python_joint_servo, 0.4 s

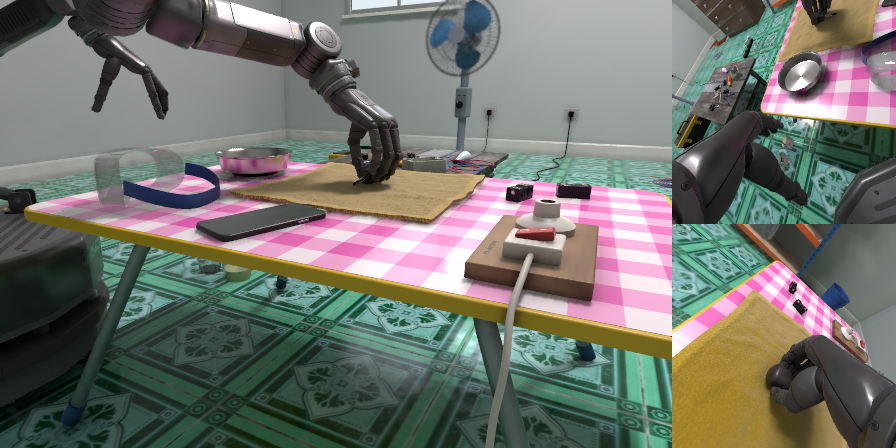R joints 73 0 -34 41 -13 -68 76, 748 -175 355, 0 0 -100, 71 -70 0, 27, tips 16 25 124, 21 68 125, 4 66 125, -13 64 122, -28 65 109. L joints -4 1 -27 144 -23 -85 16, 335 114 452, -13 0 -99, -99 0 13, 96, tips 15 12 123, 21 -106 124, 4 -106 125, -13 -107 122, -28 -104 102. Torso joints 18. Camera 479 -911 492, 25 92 -28, 96 -27 -1
right.servo_j([1.267, 0.005, -0.586, 0.724, -0.232, -1.193, 1.332])
right.gripper.move(0.027)
right.move_thumb(0.016, 0.025, 0.124)
right.move_index(0.021, 0.068, 0.125)
right.move_middle(0.004, 0.066, 0.125)
right.move_ring(-0.013, 0.064, 0.122)
right.move_little(-0.028, 0.065, 0.109)
left.servo_j([-0.065, 0.023, -0.463, 2.514, -0.397, -1.477, 0.286])
left.gripper.move(0.096)
left.move_thumb(0.015, 0.012, 0.123)
left.move_index(0.021, -0.106, 0.124)
left.move_middle(0.004, -0.106, 0.125)
left.move_ring(-0.013, -0.107, 0.122)
left.move_little(-0.028, -0.104, 0.102)
torso.move(0.018)

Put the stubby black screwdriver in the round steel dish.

right.servo_j([1.197, 0.030, -0.584, 1.028, -0.235, -1.417, 1.275])
right.gripper.move(0.013)
right.move_thumb(0.017, 0.049, 0.117)
right.move_index(0.020, 0.053, 0.121)
right.move_middle(0.004, 0.061, 0.123)
right.move_ring(-0.012, 0.061, 0.121)
